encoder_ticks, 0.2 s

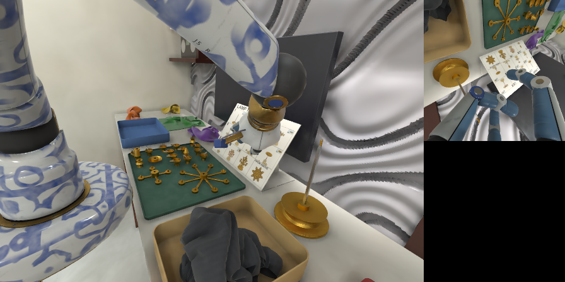R joints -99 -40 -120 106 15 46 -94, 521 -121 1054, 42 57 -71, 41 57 71, 48, tips 0 28 103, 29 17 146, -29 17 147. Torso joints 574. Base. Camera 203 -461 1255, 46 80 -39, 88 -48 4
921,1588,686,3259,2213,2566,984,48,0,28,103,29,17,146,-29,17,147,574,0,0,2048

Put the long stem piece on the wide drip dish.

984,1675,769,3324,2257,2619,962,48,0,28,102,30,17,147,-29,17,147,573,0,0,2048
